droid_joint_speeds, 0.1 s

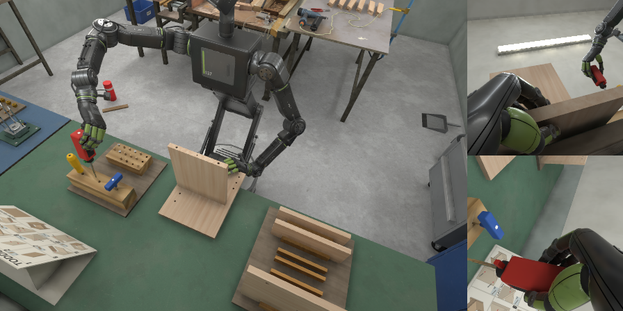R joints 111 45 -113 79 115 -28 -76, 681 -213 1091, 76 -12 -64, 12 99 -5, 38, tips 21 17 125, 21 69 126, 4 71 126, -13 71 122, -28 68 109. L joints -4 35 -38 80 21 68 9, 403 156 824, 79 -61 -5, -5 2 -100, 11, tips 18 -31 124, 22 -57 125, 4 -58 124, -13 -58 121, -28 -57 109. Torso joints 413. Base. Camera 1030 461 1778, -60 -23 -77, -41 91 6

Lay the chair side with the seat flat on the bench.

[-0.22, -0.06, 0.05, -0.16, 0.12, 0.04, -0.15, 0.77, 0.000, 0.000, 0.000, 0.000, 0.000, 0.000, 0.000, 0.000, 0.000, 0.000, 0.000, 0.000, 0.000, 0.000, 0.000, 0.14, -0.18, -0.08, -0.47, -0.14, 0.39, 0.01, 1.00, 0.000, 0.000, 0.000, 0.000, 0.000, 0.000, 0.000, 0.000, 0.000, 0.000, 0.000, 0.000, 0.000, 0.000, 0.000, 0.009, 0.000, 0.000, 0.00]
